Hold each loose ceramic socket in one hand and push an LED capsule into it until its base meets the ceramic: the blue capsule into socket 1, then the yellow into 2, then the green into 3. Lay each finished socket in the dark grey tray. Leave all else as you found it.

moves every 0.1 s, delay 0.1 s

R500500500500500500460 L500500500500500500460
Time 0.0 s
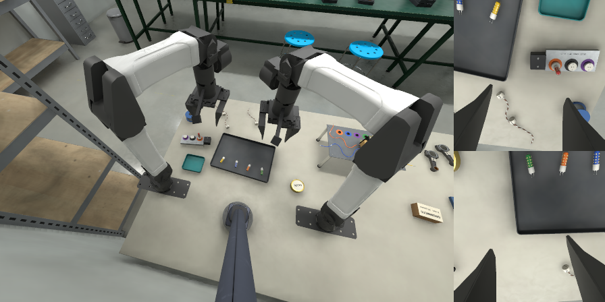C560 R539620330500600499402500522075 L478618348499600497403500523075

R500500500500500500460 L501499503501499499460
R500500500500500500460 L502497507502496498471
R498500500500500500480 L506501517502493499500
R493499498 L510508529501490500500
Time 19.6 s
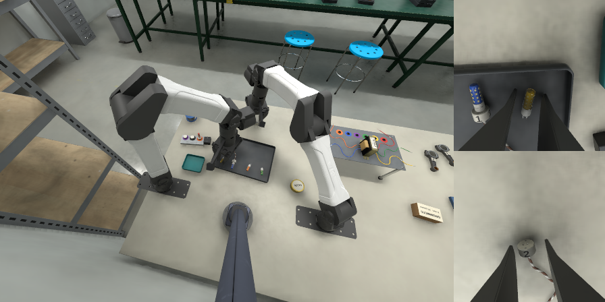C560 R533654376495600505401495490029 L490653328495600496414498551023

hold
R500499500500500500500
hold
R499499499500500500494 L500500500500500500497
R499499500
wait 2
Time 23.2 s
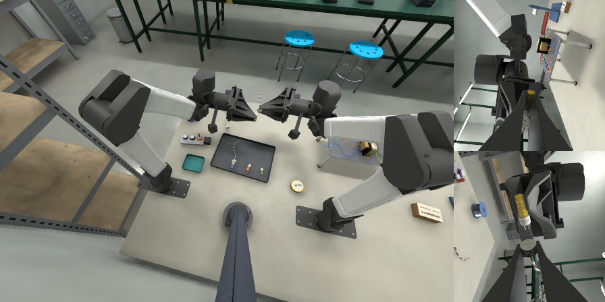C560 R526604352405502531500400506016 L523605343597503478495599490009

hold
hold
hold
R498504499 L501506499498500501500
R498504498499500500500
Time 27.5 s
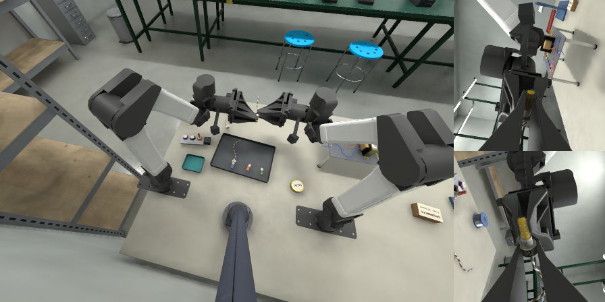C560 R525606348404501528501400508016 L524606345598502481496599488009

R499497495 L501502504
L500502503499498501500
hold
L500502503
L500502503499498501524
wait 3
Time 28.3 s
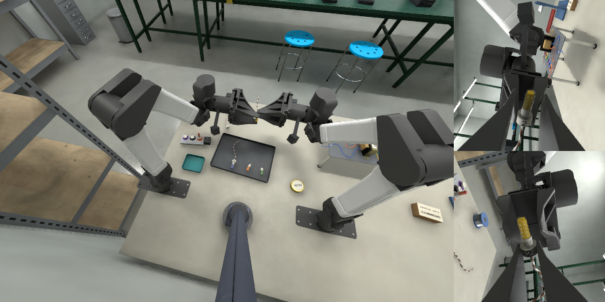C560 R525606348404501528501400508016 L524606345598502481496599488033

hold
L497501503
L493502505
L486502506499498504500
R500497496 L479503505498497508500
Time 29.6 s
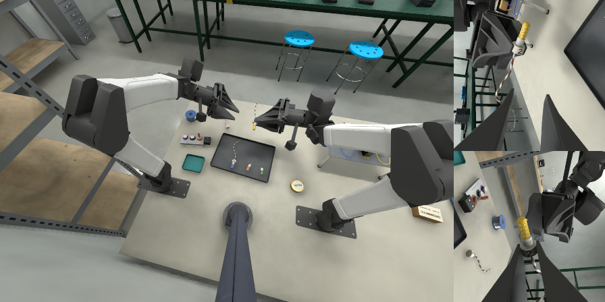C560 R521612341405518526485402513016 L505611354589544493455587477033

R479509493498502482500 L480511519497495520500
R478510493498501481500 L479514519497494520500
R479511493498501481500 L480515518497494520500
R480512493498500481500 L481515518497495520500
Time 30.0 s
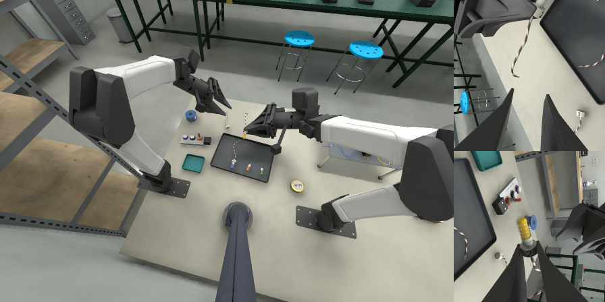C560 R512618337415546525458411520016 L497616361573568497435569469033

R481516494497500481500 L482515519497495520500
R481520494495501481500 L481517519497495521500
R482522493495501480500 L482518518497495521500
R483523493495501480500 L483520518497495521500
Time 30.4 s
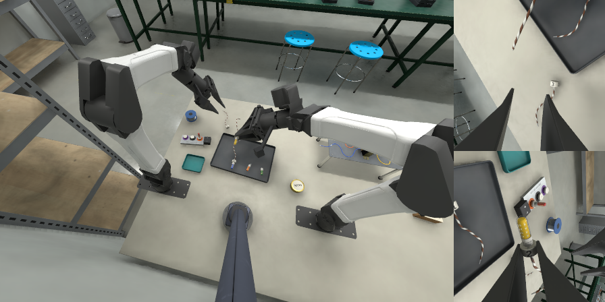C560 R506624335427564524441423524016 L491621367556583498423551463033

R484522495495501480500 L486521517497494520500
R484523496494501480500 L488523516497494521500
R486524496494501480500 L491525512496494521500
R488526496494501480500 L492526510496495521500
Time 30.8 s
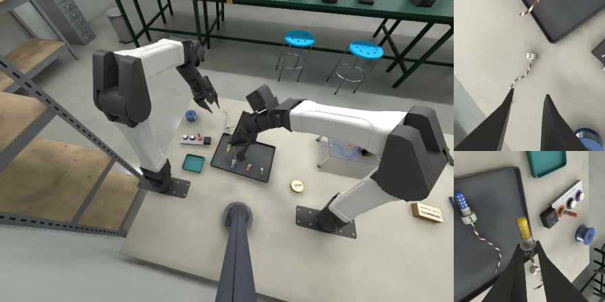C560 R500633333446582520423443528016 L486629373532595499415529456033

R489526495494501480500 L493525506496495522500
R491526495494501481500 L494522504497495521500
R493526496495502480500 L496517502497495518500
R496525497495502480500 L497511501498496514500
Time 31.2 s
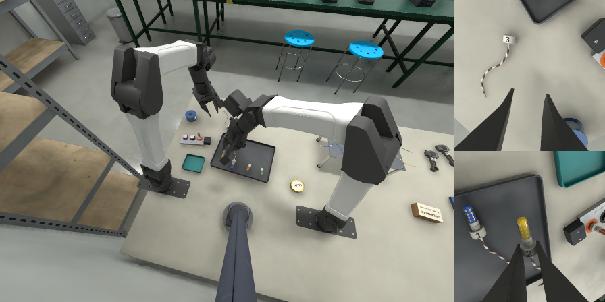C560 R496643331472595514411469533016 L483638375504600495414501449033

R497523498494502480500 L499506500
R499521498494501480500 L500503500499499504500
R500518498495501483500 L500502500499500502500
R501515497497501486500
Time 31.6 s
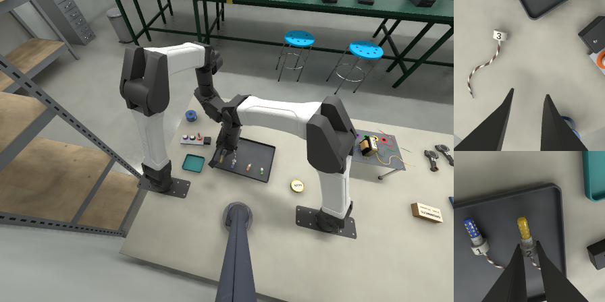C560 R495650331494599508407491535016 L483639375498600495415495448033

R501511497498501491500
R500509498
hold
hold
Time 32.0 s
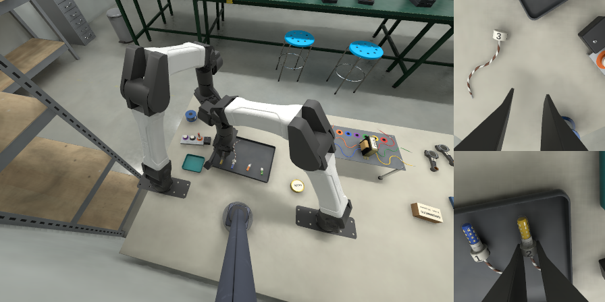C560 R495652331502600506407500536016 L483639375498600495415495448033

R498500500500500500511
R497494501501500501500
R498496499500500499500
R501497497499500497500
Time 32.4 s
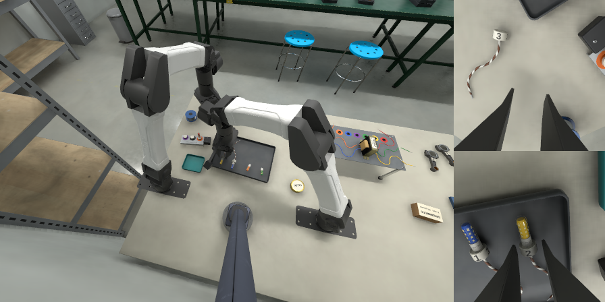C560 R495652331502600506406500535027 L483639375498600495415495448033

R506488495499500498500
R513479493499499499500
R522475490498498501500 L502501499
R532475485498497502500 L506501498
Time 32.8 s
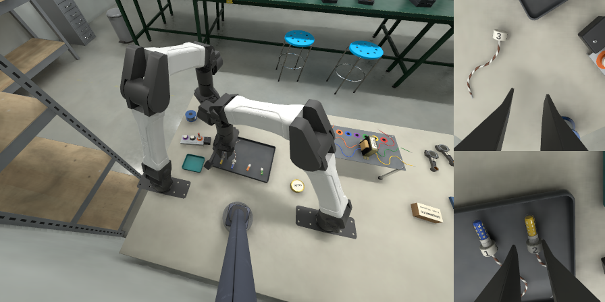C560 R498648329504600504406502535027 L483639375498600495415495448033

R539480483497497502500 L512504498
R540485483498497502500 L518507497
R538491484498497503500 L522511496
R537495483498496503500 L523515496501499502500
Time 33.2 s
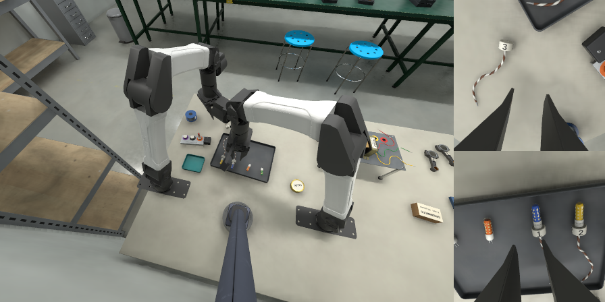C560 R513642323503600501405502531027 L488641373497600494415494448033

R536499483498496504500 L521517498
R536501483498497504500 L518517499
R533504484498497504500 L512517499
R527507487498497504500 L506516499500500502500
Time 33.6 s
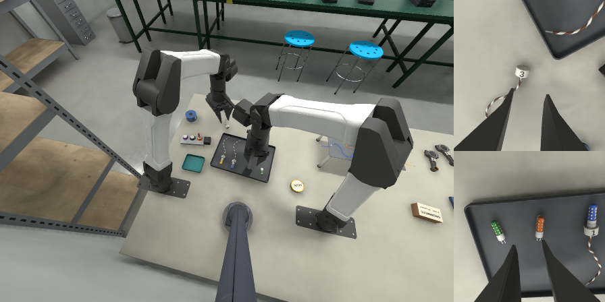C560 R527642316500600497404501527027 L496645372497600495415495447033

R517508492499497504500 L502512499
R509507496499498504500
R503504499
hold
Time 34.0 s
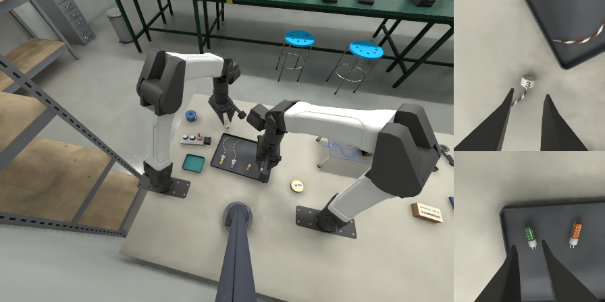C560 R534646313497600494403499524027 L497647372497600495415495448033

hold
hold
R499502501501498502500 L500509500
R498505501 L500511500500500501500
R498510500501497501500 L500515500500501501500
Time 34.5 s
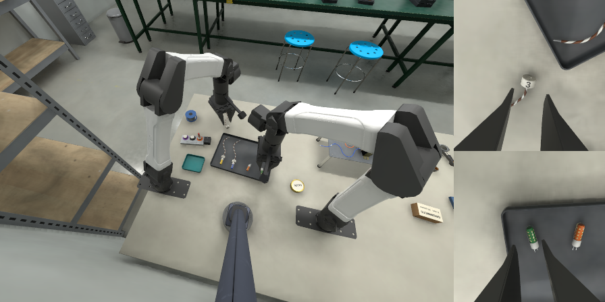C560 R533646313497600494403498523027 L497647372497600495415495448033

R498515499500496501500 L500518499
R499518498499495500500 L501518498499502501500
R499518497498495499500 L500517497499502500500
R499515496498495499500 L501515497499502500500
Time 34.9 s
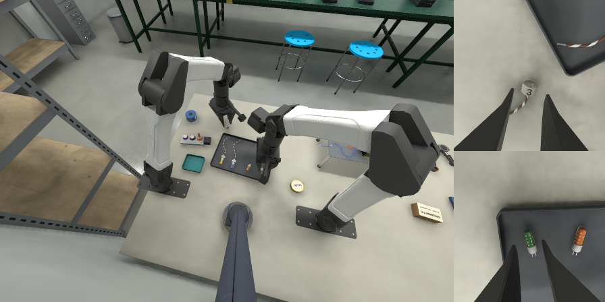C560 R533651313497600495402498519027 L497652372498600495414495449033

R499511496499496500500 L501512497499502500500
R500508497499497500500
L501507498
hold
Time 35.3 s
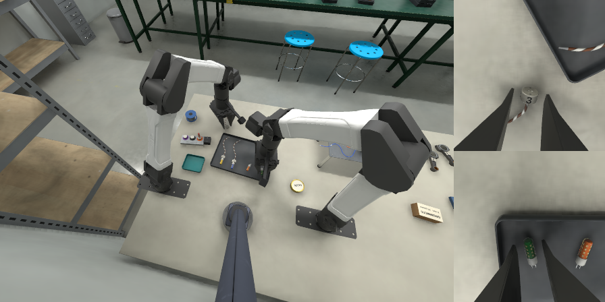C560 R533653312498600494401499516027 L498654372498600495414496449033

hold
R499502500500499500480 L500503498499501500478
R500500500500500500500 L500502499500500500500
L500502499
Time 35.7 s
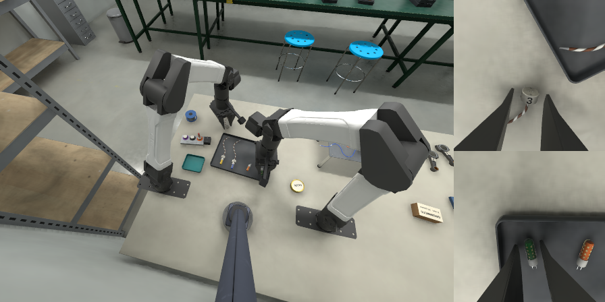C560 R533653312498600494401499516009 L497654372498600495414496449018

hold
hold
R499500500500500500497 L500501499500501500494
L500501499
hold
L500501499500500500500
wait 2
R500497500 L500498499
R499493501500500501500 L500494499
R498485501501500504500 L501485499501501497500
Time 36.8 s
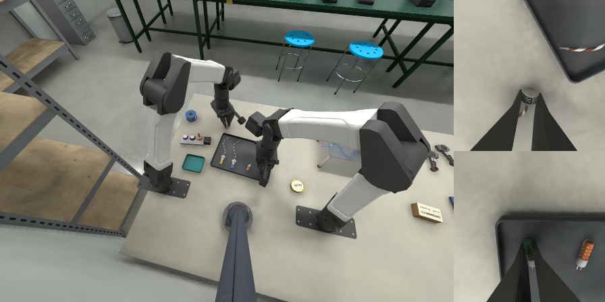C560 R533653312498600493401499516009 L497654372498600495414495449016

R497477502502500508500 L503476499502503492500
R497470505503500514500 L506468499503505486500
R498468506504501518500 L505465497503505482500
R499469505504501519500 L504467495504505480500
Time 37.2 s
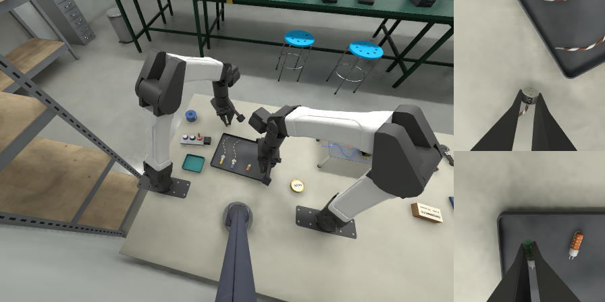C560 R532646313486599495402487517009 L499646371508600497412506453016

R500472503504501520500 L504470494504505479500
R501474504503500520500 L506470493503506479500
R501474506503501520500 L507469494503506479500
R500474509504501519500 L507469493504506480500
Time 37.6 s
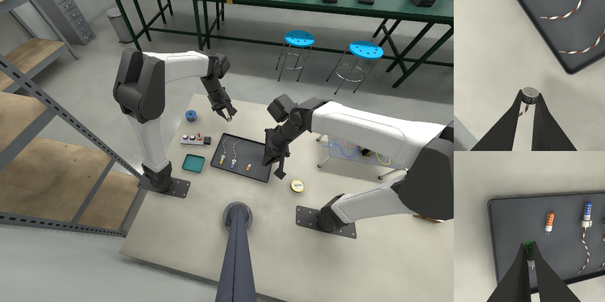C560 R532633316458591500411459518009 L501634369537593498415533460016

R501474510505501520500 L507470491505506479500
R501474511505501520500 L508470489505506479500
R501474512505501520500 L508471488504506479500
R500473513505501520500 L509471486504506480500
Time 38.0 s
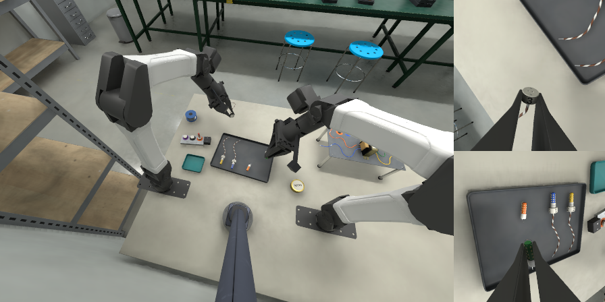C560 R533624320437577505424437518009 L504624365559580498424556467016

R501473514505501520500 L510473485504506480500
R500473516505501520500 L512474486505506480500
R500473518506501520500 L513475486505506479500
R499474519506501520500 L514476485504505479500
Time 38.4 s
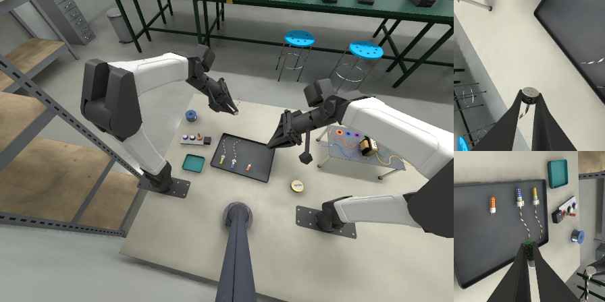C560 R533615324421561508440421517009 L508616360575566497436573475016

R497476520506501519500 L515477484504505479500
R493480520504501519500 L519480483504506480500
R490484519503501519500 L522483483503506480500
R488491516501500518500 L522488484503507480500
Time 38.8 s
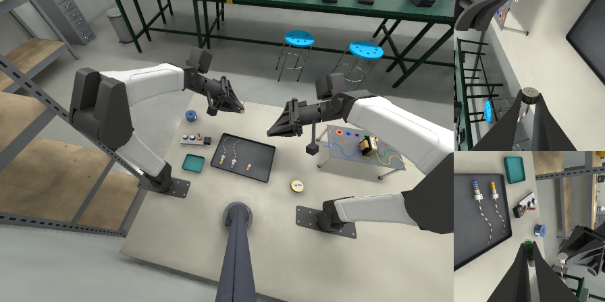C560 R531606331409539513462408511009 L514609355590544494456588482016

R486497512500500518500 L521491486503507480500
R486502508500499517500 L519494488503507481500
R487504502501498516500 L516499491501508482500
R489504498501498513500 L511505492500507486500
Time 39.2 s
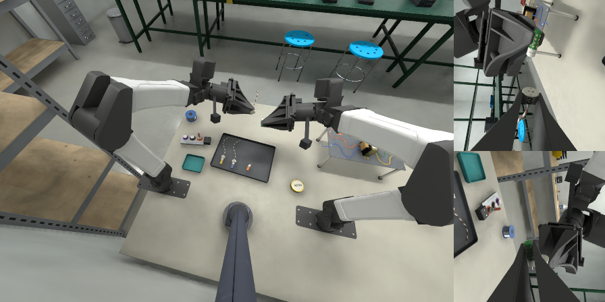C560 R526604336402516514485402509009 L522604352598519489480597490016

R493505495500498510500 L507507492499506490500
hold
R498505495 L501504495499503498500
hold
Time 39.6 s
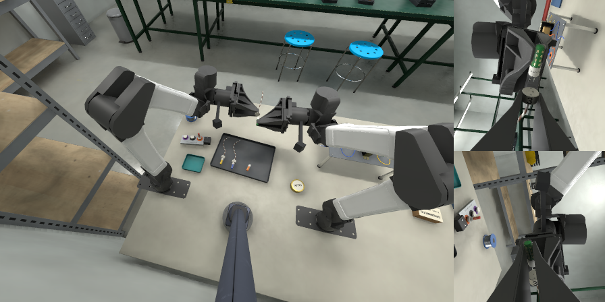C560 R524604336401505514496400507009 L525605350598507484491599491016

hold
hold
R499504497498499501500 L500505496498502499500
R499504497499499503500 L500505496498502498500
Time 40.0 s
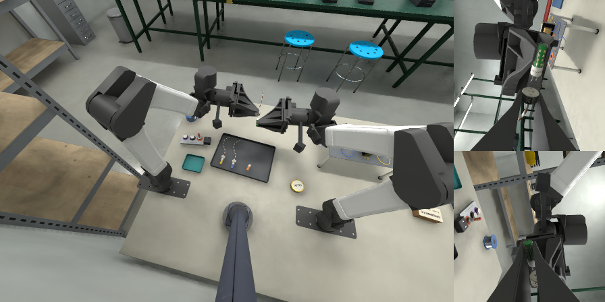C560 R523604336401504514497400507009 L525605350598506484493599491016

R498504497499499503500 L500505496498501498500
R498503498499499502500 L500503495499501498500
R499502499
R500503499499499501500 L500504496
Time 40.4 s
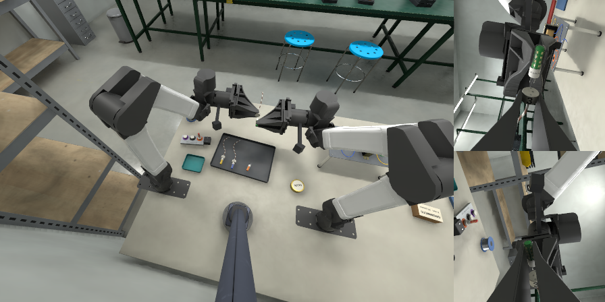C560 R523604336401501514500400507009 L525605350599503484496599491016

R499503499
hold
hold
R500501501499500500500 L500502495498502500500
R499500503500502500500 L500500493497503500500
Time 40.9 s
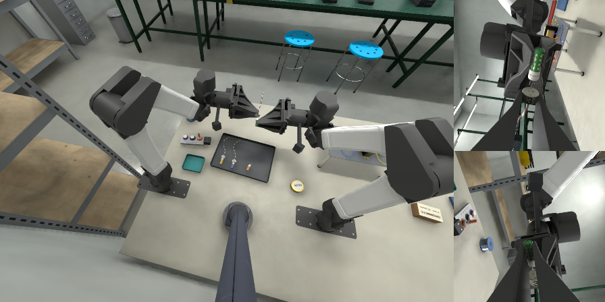C560 R523604337401501514500400507009 L525605349599503483496599491016

L500500493497503501500
hold
hold
hold
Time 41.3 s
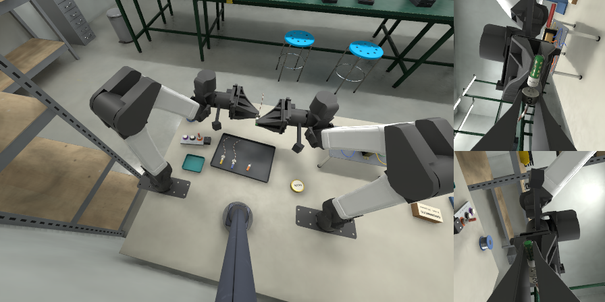C560 R523604337401501515500400507009 L525605349598503482495599488016

hold
R499500501 L499499495500503500500
hold
L499499494499503500500
R499500502500501500500
L499499495500503500500
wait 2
R501499510500505500500 L498499486499508499500
R503499519500510500500 L495499478499513499500
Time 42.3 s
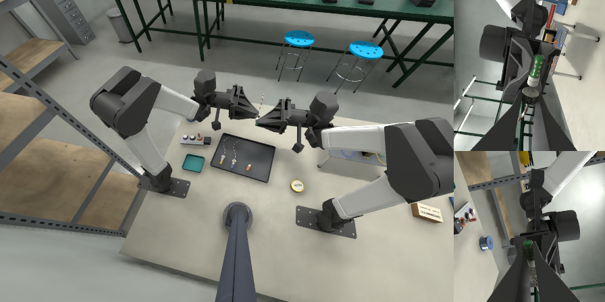C560 R523604337401501515500400507009 L525605348598503482495599488016

R505498530500516500500 L491500467499519499500
R508498542500522500500 L487500456499525500500
R514498555500529500500 L482500444499532500500
R518498566501535500500 L477500435498537500500
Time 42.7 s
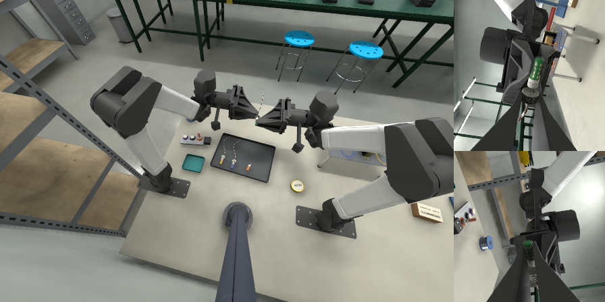C560 R523605338401501517500400507009 L525605347598502478495599489016

R520497568501537500500 L477500433497538499500
L477499434
hold
L477499436499536500500
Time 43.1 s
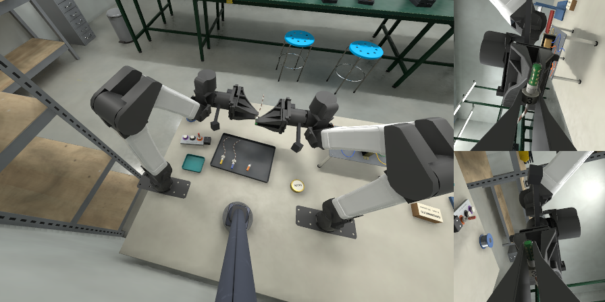C560 R523605339402501519500400508009 L524605347597501477496599487016

hold
hold
R514498552501528500500 L483504447498529501500
R509498540501521500500 L488504459498522502500
R505499528501514500500 L492504471498515501500
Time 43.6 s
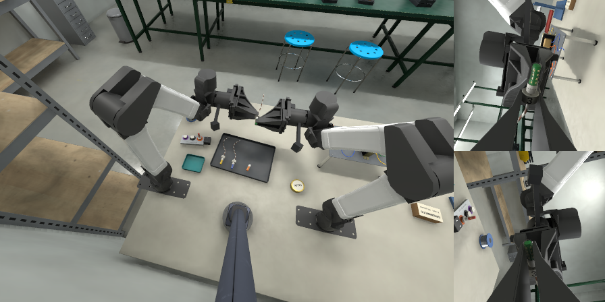C560 R523605339402501519500400508009 L524603347597501477497600490016

R502499516501508500500 L496504485498509501500
R500499503500501500500 L499502498498502500500
R499500494500497500500 L500500508498497500500
R499500497500498500500 L500500505498499500500
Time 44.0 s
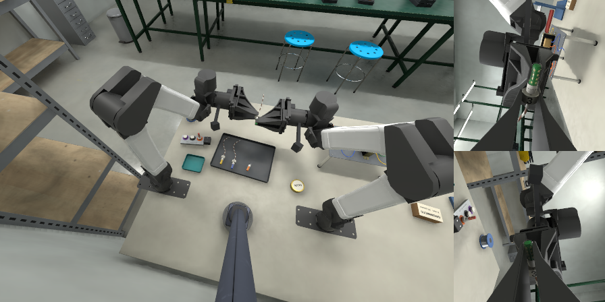C560 R523605338402501517500400508009 L525604348598501479497599490016

R501501504500502500500 L499500496499503500500
R501501505500503500500 L498499495499503499500
L498498497
hold
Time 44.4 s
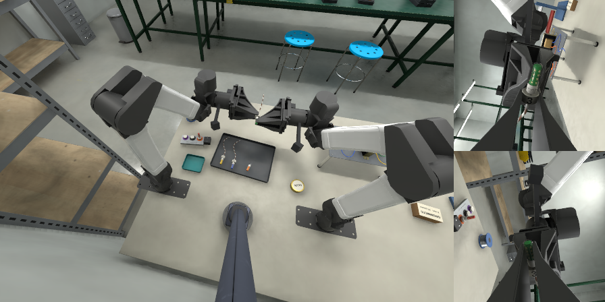C560 R523604338402501518501400507009 L525605348598502479496599489016

hold
R500502503499502500526
hold
hold
hold
